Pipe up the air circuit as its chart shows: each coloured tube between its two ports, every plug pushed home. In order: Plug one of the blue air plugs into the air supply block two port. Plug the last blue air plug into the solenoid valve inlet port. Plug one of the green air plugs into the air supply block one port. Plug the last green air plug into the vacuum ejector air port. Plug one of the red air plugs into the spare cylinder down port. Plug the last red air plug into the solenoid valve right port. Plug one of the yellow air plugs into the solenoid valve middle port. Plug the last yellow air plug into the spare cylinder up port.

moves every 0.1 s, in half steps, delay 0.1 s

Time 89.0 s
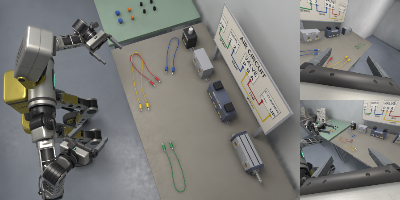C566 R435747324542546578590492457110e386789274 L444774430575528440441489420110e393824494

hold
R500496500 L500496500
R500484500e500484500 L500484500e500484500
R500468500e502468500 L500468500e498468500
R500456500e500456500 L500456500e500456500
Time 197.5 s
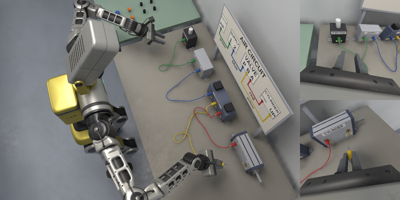C566 R575819302570571511515500401014e477758262 L507808476580560499499500400029e397774505

R569540500500474500500
R565538514500482498500
R554528520500488498500
R539516518
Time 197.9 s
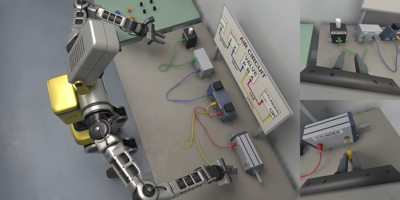C566 R589826301568570522531500405014e490759271 L508808476580560499499500400029e397774505

R526508512
R515502506
hold
R500500502
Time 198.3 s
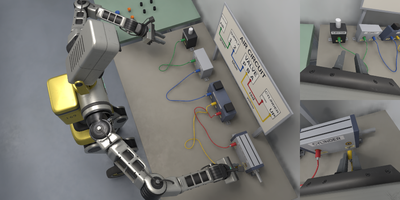C566 R594828303568570523533500406014e493760274 L507808476580560499499500400029e397774505

hold
hold
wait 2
R504498501500498500500
R507498503500496500500
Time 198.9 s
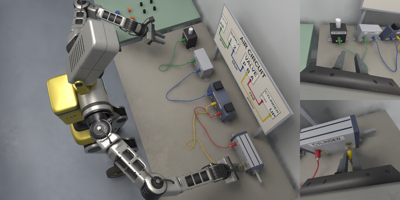C566 R594827304567570524533500406014e493760274 L507808476580560499499500400029e397774505

R510498502500496500500
R512498502500498500500
R513500504
R513500504
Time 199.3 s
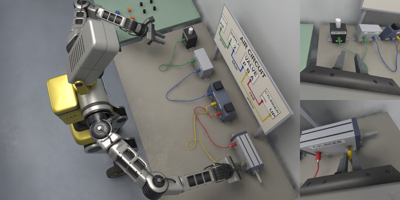C566 R597827304567570525535500406014e495761276 L507808476580560499499500400029e397774505

R509500505500498500500
hold
hold
R509500505
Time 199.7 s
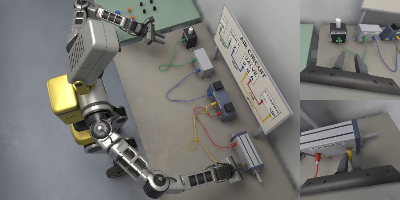C566 R597827305566570525536500407014e496761277 L507808476580560499499500400029e397774505

R515500508
R520500509
R517500507
R522500509
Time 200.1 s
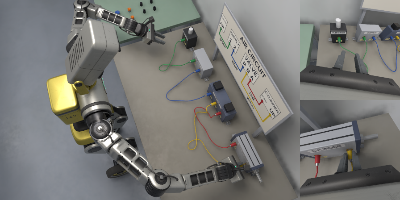C566 R599827305566571525536500407014e497762279 L507807476580560499499500400029e397774505

R526500510
hold
R520498509
R507496505
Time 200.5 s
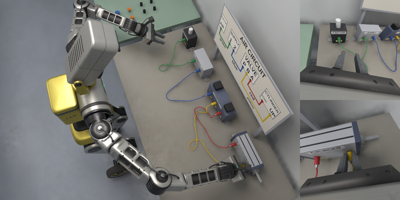C566 R600828305565572525536500407014e498763280 L507807476580560499499500400029e397774505

R498496502
R498496502
R498498502
hold
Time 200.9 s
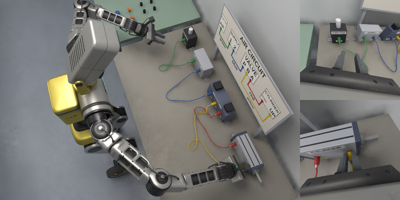C566 R600828305566570525535500406014e497762279 L507808476580560499499500400029e397774505

hold
R500498502500500500510
R500500502
hold
hold
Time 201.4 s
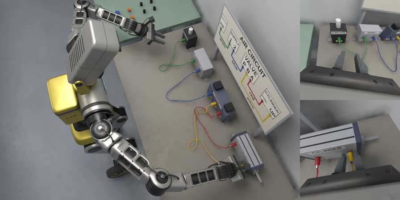C566 R600827306566571525535500406024e498762279 L507808476580560499499500400029e397774505

hold
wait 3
R498502498
R496502499
R496504499
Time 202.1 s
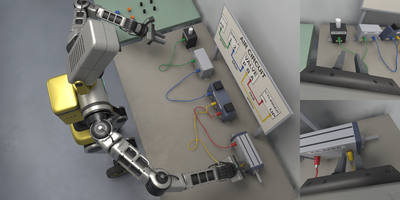C566 R600828305566570525535500406024e497762279 L507808476580560499499500400029e397774505

R498502498
R498502498
hold
R500500498
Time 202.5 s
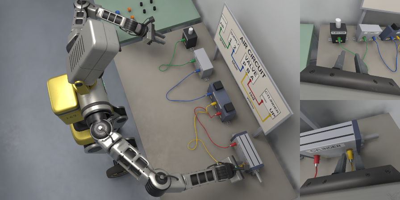C566 R599828305566570525535500406024e497762278 L507808476580560499499500400029e397774505

R500500498500500500476
hold
hold
hold
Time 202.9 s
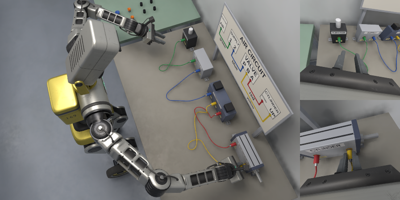C566 R599828305566570525535500406014e497762278 L507808476580560499499500400029e397774505

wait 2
R507500503
R515500506
R522500509
R526500510502500498500
R524502509
